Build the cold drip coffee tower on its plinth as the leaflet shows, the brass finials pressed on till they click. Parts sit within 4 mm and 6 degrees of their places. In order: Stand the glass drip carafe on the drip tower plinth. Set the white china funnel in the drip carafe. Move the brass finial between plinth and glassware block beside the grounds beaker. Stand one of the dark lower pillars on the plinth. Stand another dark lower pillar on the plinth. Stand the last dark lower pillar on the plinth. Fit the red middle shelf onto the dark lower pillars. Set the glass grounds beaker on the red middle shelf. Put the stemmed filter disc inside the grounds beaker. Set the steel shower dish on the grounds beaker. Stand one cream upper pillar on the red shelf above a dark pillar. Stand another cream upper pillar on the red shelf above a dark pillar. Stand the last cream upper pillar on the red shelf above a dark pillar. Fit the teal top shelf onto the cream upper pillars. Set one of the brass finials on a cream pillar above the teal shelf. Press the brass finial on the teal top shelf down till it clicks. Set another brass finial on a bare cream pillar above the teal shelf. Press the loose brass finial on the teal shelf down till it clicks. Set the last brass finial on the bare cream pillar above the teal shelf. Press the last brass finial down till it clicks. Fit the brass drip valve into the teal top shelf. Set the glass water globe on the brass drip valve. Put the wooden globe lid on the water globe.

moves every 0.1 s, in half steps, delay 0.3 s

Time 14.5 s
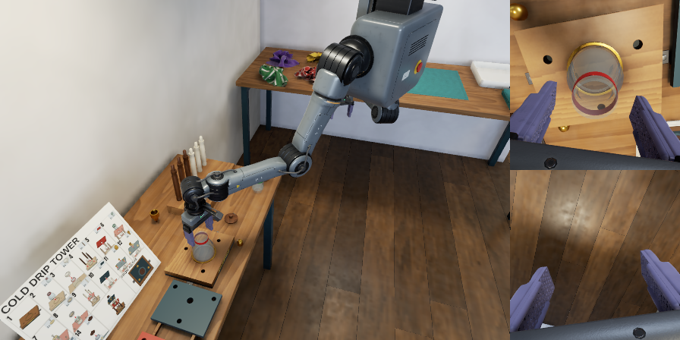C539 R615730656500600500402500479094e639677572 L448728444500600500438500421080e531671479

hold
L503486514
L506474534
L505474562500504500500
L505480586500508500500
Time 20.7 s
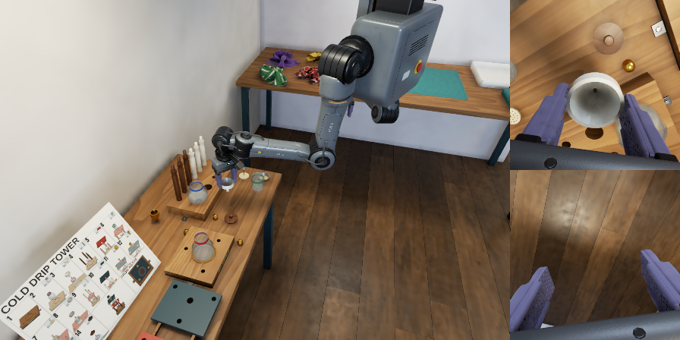C539 R615730656500600500402500479094e639677572 L468719501500600501415500447056e558677497

L463470403
L460468406
L458470407
L455474406
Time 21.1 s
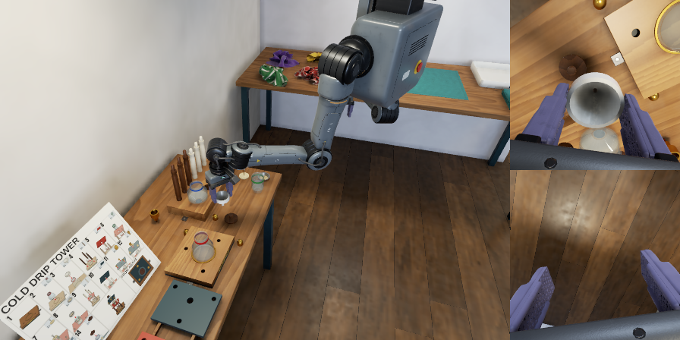C539 R615730656500600500402500479094e639677572 L465716481500600501415500447056e551677495

L455488410
L459504419
L471530447
L486552473
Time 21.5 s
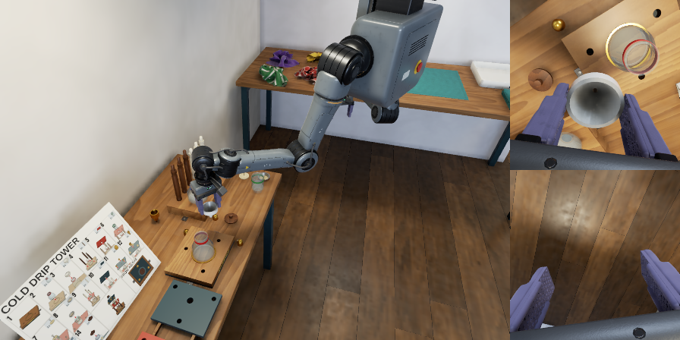C539 R615730656500600500402500479094e639677572 L455709457500600501415501447056e537674489

L496558491
L501550497
L500528500
hold
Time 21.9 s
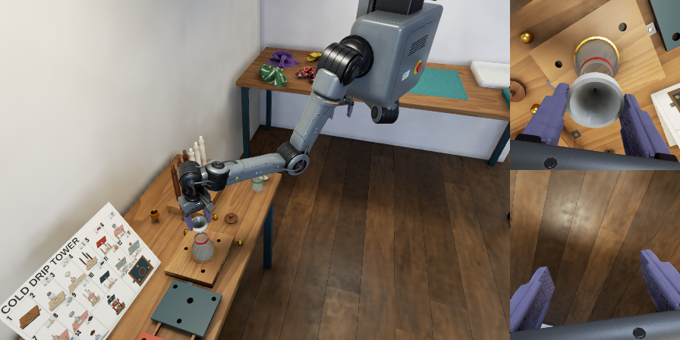C539 R614730656500600500402500479094e639677572 L448713444500600501415501447056e530671481

L501502502
hold
hold
hold
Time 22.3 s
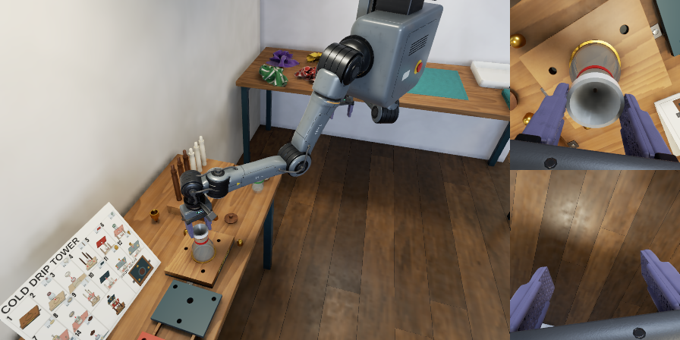C539 R615730656500600500402500479094e639677572 L448722444500600500415500447056e531671480

L499502498
L499506498
L500508500
L500510500
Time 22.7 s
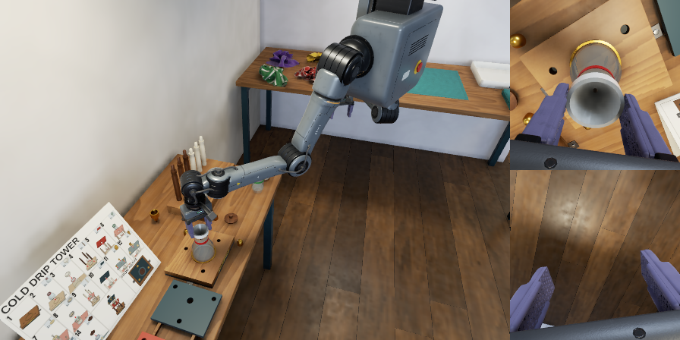C539 R615730656500600500402500479094e639677572 L448722444500600500415500447056e531671480

L500510500
L500510500
L500510500
L500510500
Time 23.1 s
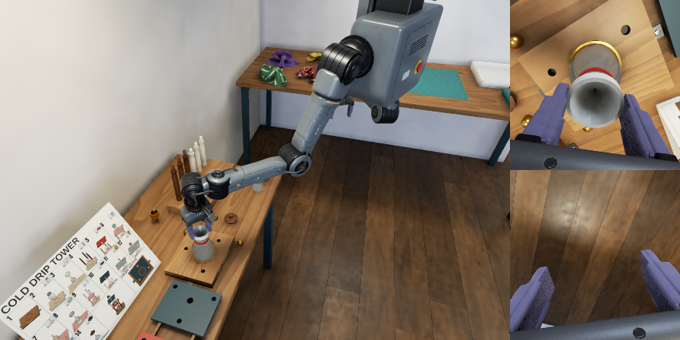C539 R615730656500600500402500479094e639677572 L448724444500600500415500447056e531671480

L498506501
L498502501
hold
hold
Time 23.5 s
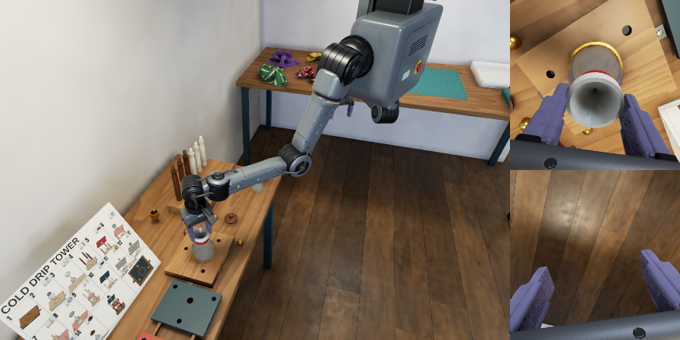C539 R615730656500600500402500479094e639677572 L448726444500600500415500447056e531671479

L500500500500500500516
hold
hold
hold
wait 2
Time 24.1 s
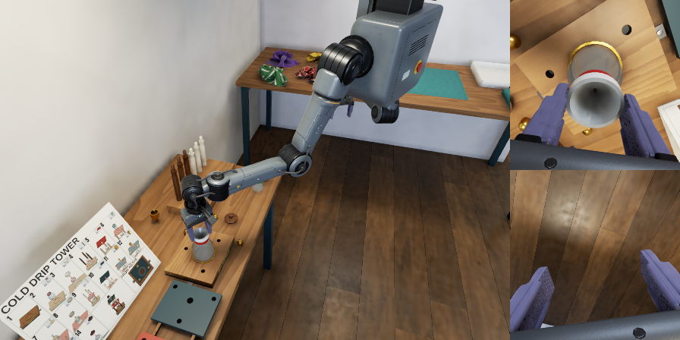C539 R615730656500600500402500479094e639677572 L448726444500600500415500447057e531671479

L500498500
L500490500
L500480500
L500474500
L502476499
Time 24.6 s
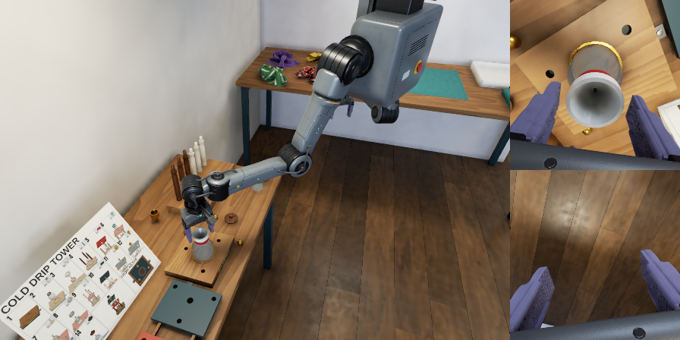C539 R615730656500600500402500479094e639677572 L448726444500600500415500447072e531671479

L500486500
L500496500
hold
hold
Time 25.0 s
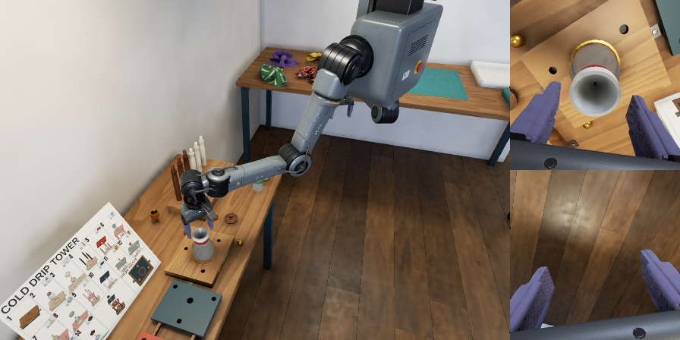C539 R615730656500600500402500479094e639677572 L448721444500600500415500447072e531671480

L488490513503492501474
L472482528503484503500
L450490543502474506500
L436510552504468505500
L437530558504466505500
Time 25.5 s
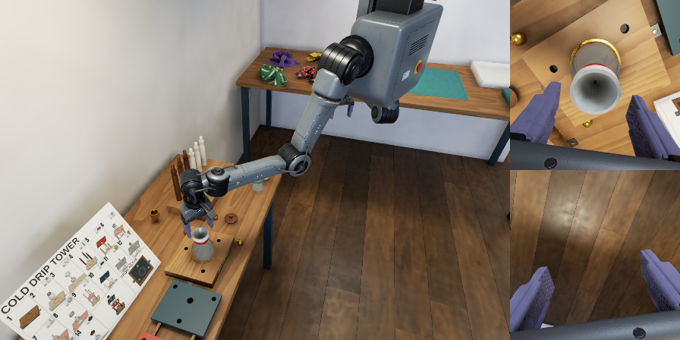C539 R615730656500600500402500479094e639677572 L447720445500600501417500445072e530671481

L445546557505464507500
L459560554505464507500
L469570553505464507500
L481576552505464507500
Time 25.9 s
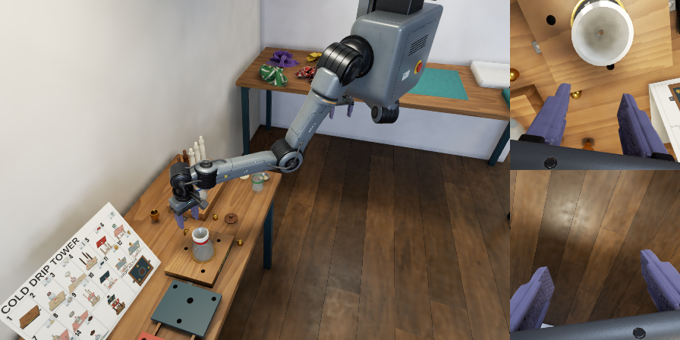C539 R615730656500600500402500479094e639677572 L435722456496600503431499427046e523668482

L491576549505466507500
L498562539504472505500
L500544528501480504500
L501524513501490502500
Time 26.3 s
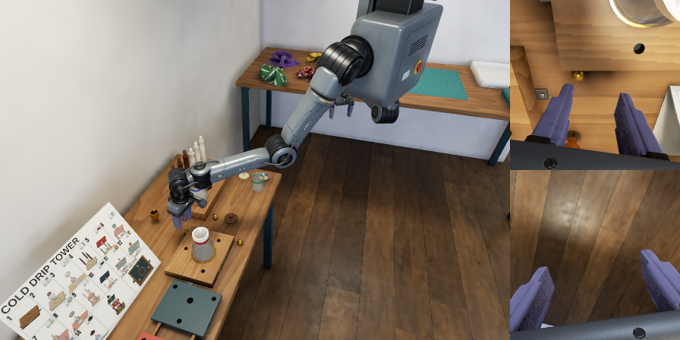C539 R615730656500600500402500479094e639677572 L427737467490599505454500411046e519667487

hold
hold
hold
L496514501
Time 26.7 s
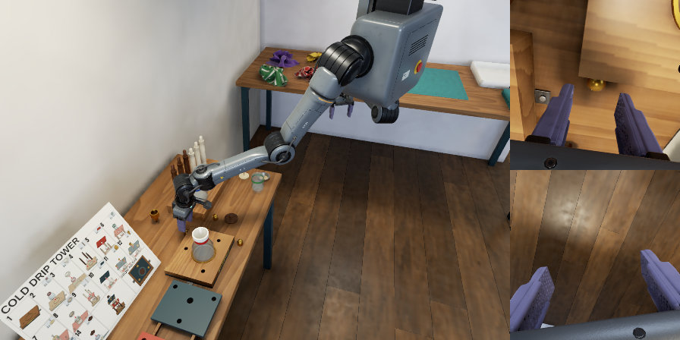C539 R615730656500600500402500479094e639677572 L427747474487599505469501405046e519666491

L494528502498500501500
L492536501
L494538500
L496532500
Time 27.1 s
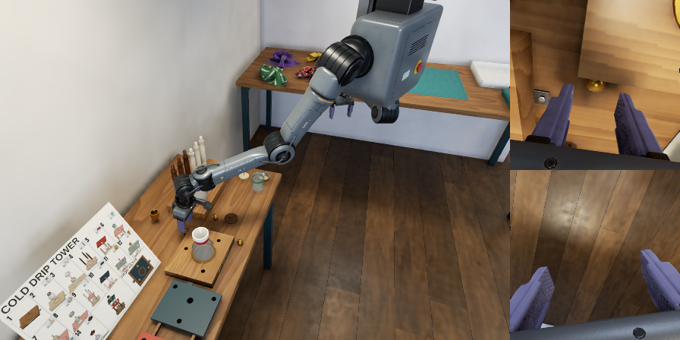C539 R615730656500600500402500479094e639677572 L427748474487599505469501405046e518666490

L496524501
L498514501
hold
hold
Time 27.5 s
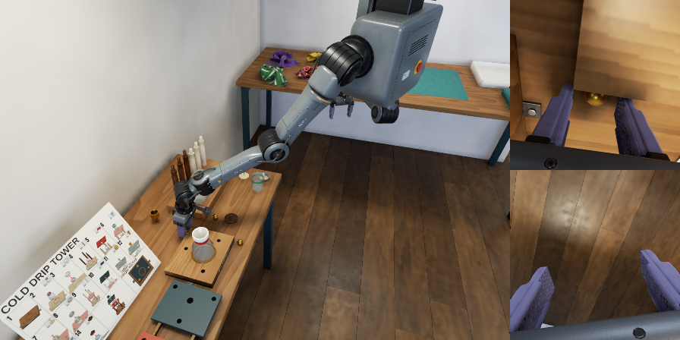C539 R615730656500600500402500479094e639677572 L425755474487599504469500405046e513663489

L500500500500500500465
hold
hold
hold
hold
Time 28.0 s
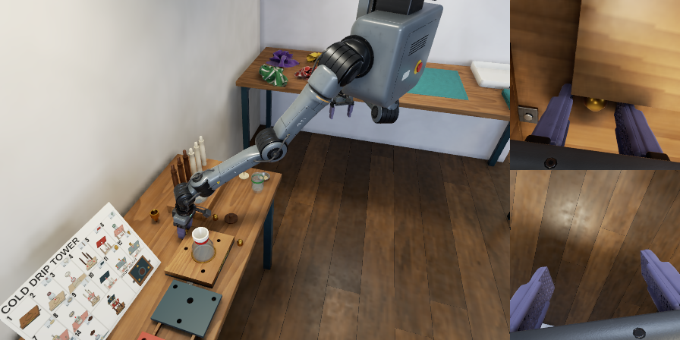C539 R615730656500600500402500479094e639677572 L425758474486599504469500405046e511661488

hold
hold
hold
hold
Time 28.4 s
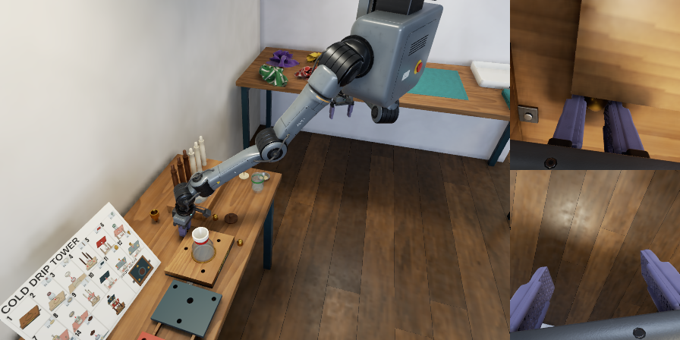C539 R615730656500600500402500479094e639677572 L425758474486599504469500405023e511661488

hold
L500476500
L501450502e527520520
L508426505
L519412512499502498500
L546426525499510498500
L571448541500518500500
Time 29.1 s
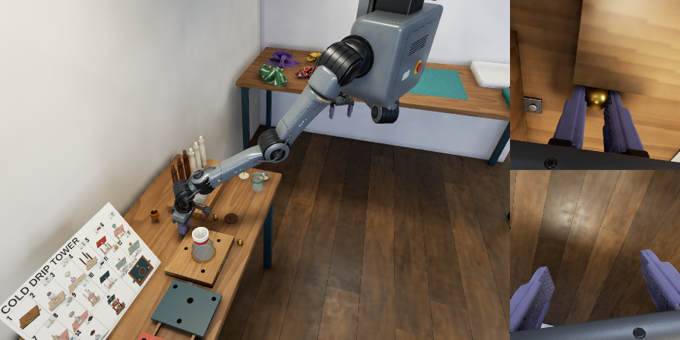C539 R615730656500600500402500479094e639677572 L425752474486599504469500405023e514664490

L587472555502522499500
L591488559501522497500
L586496563499522498500
L583500567500522500500
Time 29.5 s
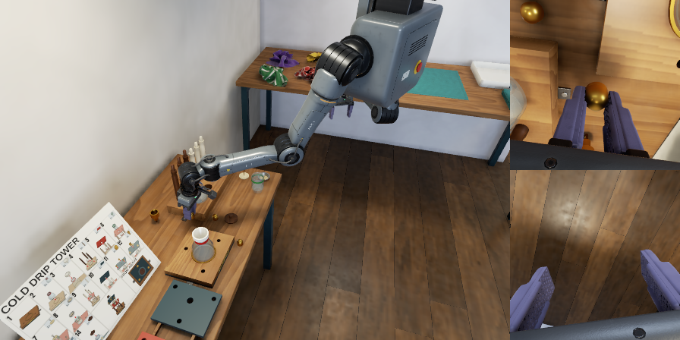C539 R614730656500600500402500479094e639677572 L434736479486599505462499407023e530672495

L580504574502522499500
L575510578502522499500
L569516579500522500500
L565524580500522500500
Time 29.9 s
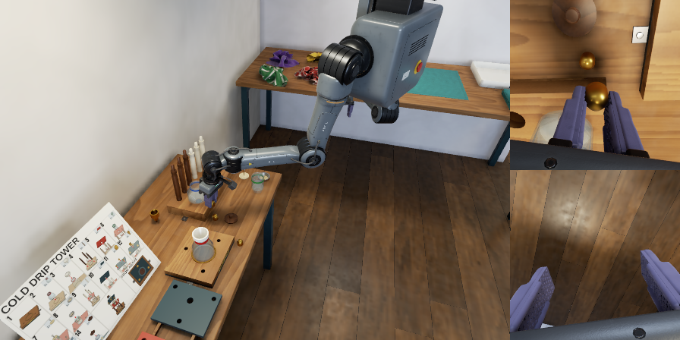C539 R615730656500600500402500479094e639677572 L454734493488599507447499415023e551677499

L558540574502522499500
L548556565502520499500
L530558540500514500500
L513550517500508500500
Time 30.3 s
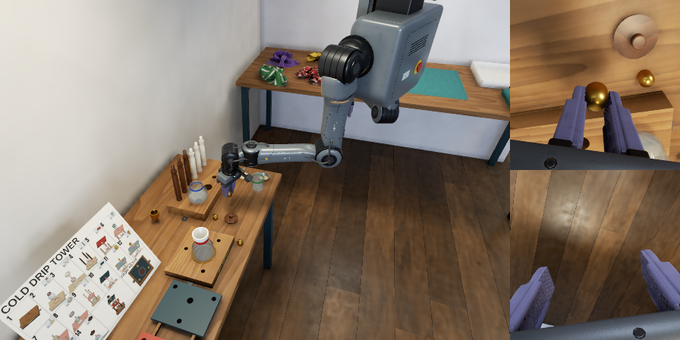C539 R615730656500600500402500479094e639677572 L470738511489599509434500425023e566677499

L503528503
L501508502
hold
hold
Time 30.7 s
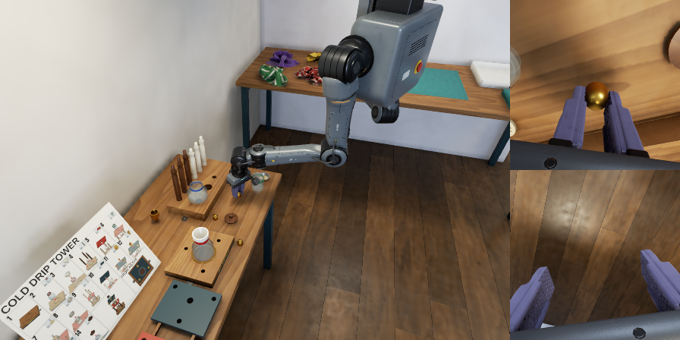C539 R615730656500600500402500479094e639677572 L477750521491599510426500433023e569677500

hold
hold
L497500499
hold
hold
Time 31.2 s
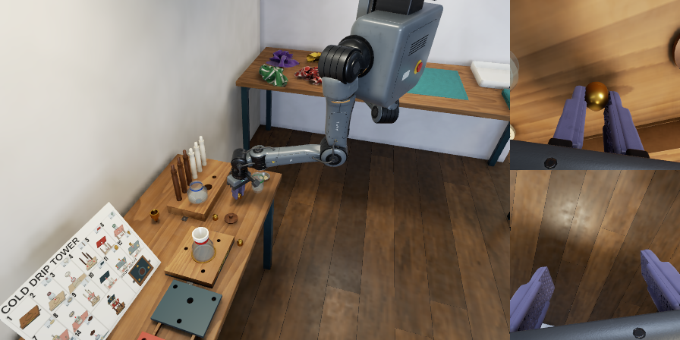C539 R615730656500600500402500479094e639677572 L477751521491599511426500433023e569677500

L500498500
hold
hold
L500502500
L501506497
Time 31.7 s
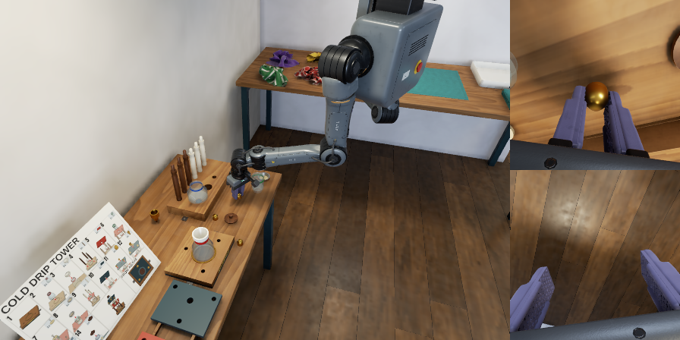C539 R615730656500600500402500479094e639677572 L477751521491599511426500433023e569677500

L501510497
L502512499
L500512500
L500510500
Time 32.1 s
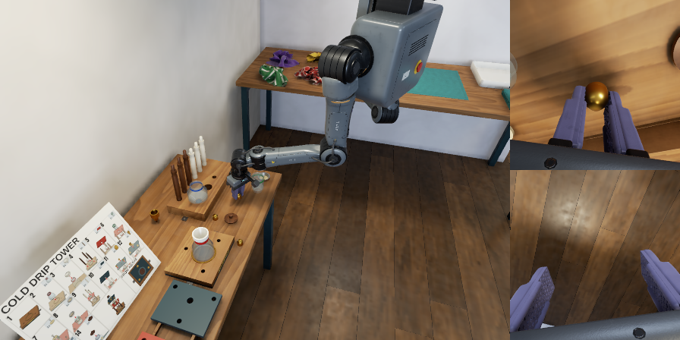C539 R615730656500600500402500479094e639677572 L477752520491599511426500433023e569677500

L500510500
L500510500
L500510500
L498510501
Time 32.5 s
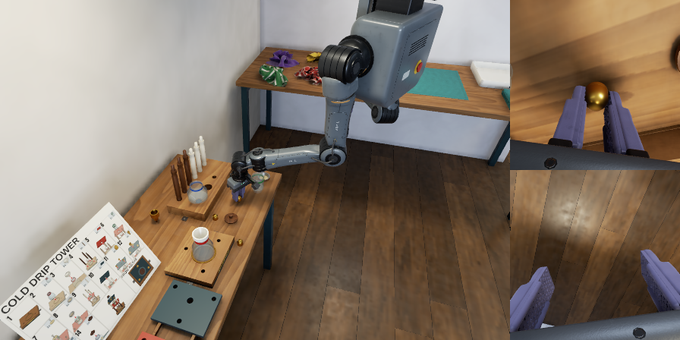C539 R615730656500600500402500479094e639677572 L477754520491599511426500433023e569677501

L498510501
L500510500
L502510499
hold
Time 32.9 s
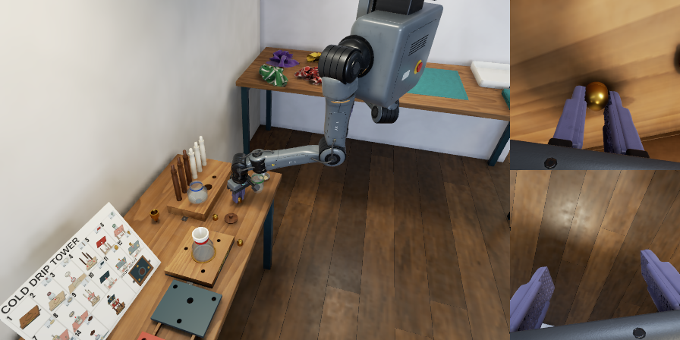C539 R615730656500600500402500479094e639677572 L477757520491599511426500433023e568677501

L500500500
hold
hold
hold
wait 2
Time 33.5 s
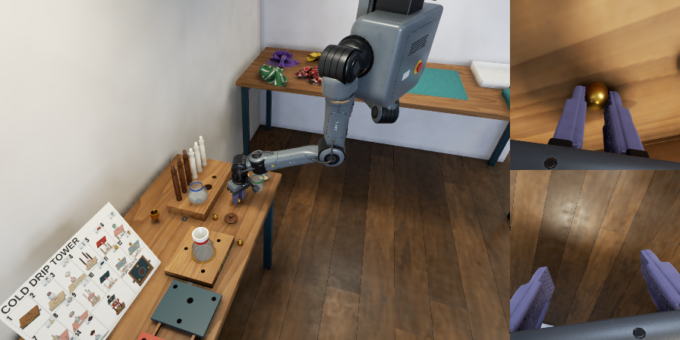C539 R615730656500600500402500479094e639677572 L477758520491599511426500433023e568677501

L500500500500500500515
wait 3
L500500500500500500509
L502490499
L503474497
L503466497
